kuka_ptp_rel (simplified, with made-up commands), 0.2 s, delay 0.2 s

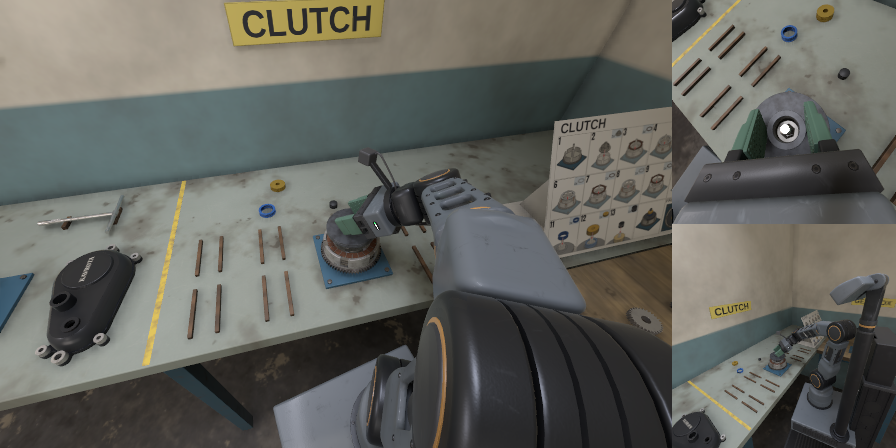R joints 37 -19 137 61 62 74, 376 -54 124, 63 50 -60, 62 -78 0, 47. Torso joints 292. Base. Head -23 46. Camera 14 135 521, 64 -28 -72, -39 -92 0

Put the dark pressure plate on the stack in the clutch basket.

PTP_REL {A1 -0.11, A2 0.40, A3 0.19, A4 -0.03, A5 -0.19, A6 -0.08}
GRIP(37.2)
